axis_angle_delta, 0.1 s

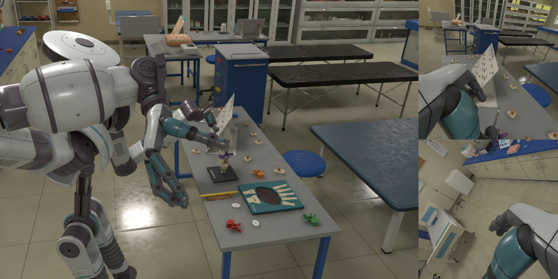R 427 -595 817, 85 -39 -35, -51 -74 -43, 119, tips 21 -14 152, 30 130 154, 6 130 155. L 470 625 321, 62 12 -78, 15 -99 -3, 33, tips 23 -21 137, 24 -94 139, 9 -54 93. Base. Camera 444 -1223 1210, -1 89 -46, 100 2 3

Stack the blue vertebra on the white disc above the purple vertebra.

right position: 0.0 0.0 0.0
left position: 0.7 0.9 2.0; rotation: 0.12 0.22 -0.97 10.3; gripper: 3.3; thumb: 0.0 0.0 0.0; index: 0.0 0.0 0.0; middle: 0.0 0.0 0.0
base: 0.0 0.0 0.0
